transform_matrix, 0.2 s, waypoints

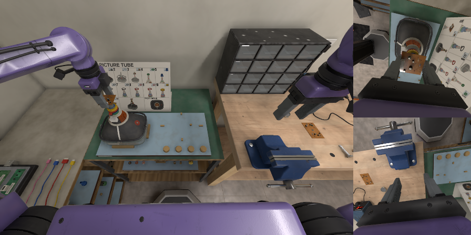R 351 -349 1098, 0 0 -100, -3 100 0, 60. L 488 278 1028, 0 0 -100, 100 0 0, 55. Base. Camera 122 -1 1403, 59 -1 -81, -1 -100 0
right matrix: -0.999 -0.034 0.002 0.351 -0.034 0.999 0.002 -0.349 -0.002 0.002 -1.000 1.098; gripper: 0.060
left matrix: 0.000 1.000 0.003 0.488 1.000 0.000 0.001 0.278 0.001 0.003 -1.000 1.028; gripper: 0.055
base: 0.000 0.000 0.000

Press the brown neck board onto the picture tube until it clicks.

right matrix: -0.999 -0.034 0.001 0.351 -0.034 0.999 0.002 -0.348 -0.001 0.002 -1.000 1.098
left matrix: 0.000 1.000 0.002 0.488 1.000 0.000 0.002 0.278 0.002 0.002 -1.000 1.016; gripper: 0.045
